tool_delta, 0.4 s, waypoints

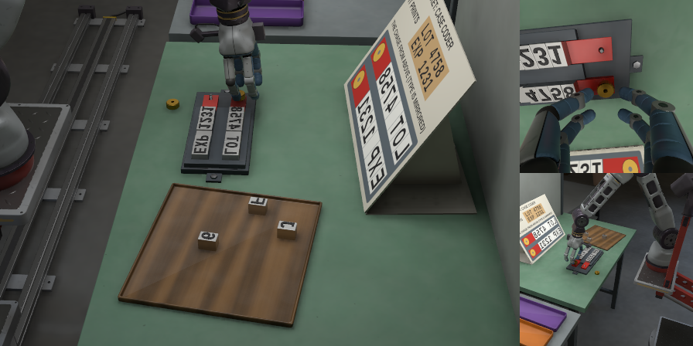R -31 874 1440, 15 99 -1, 11 0 99, 35, tips 18 -25 146, 18 25 146, -18 25 147, -18 -25 146. Camera 927, 0 60 80, 100 1 0

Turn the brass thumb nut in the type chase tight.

R505511500487500409499t500500500i500500500m500500500r500500500
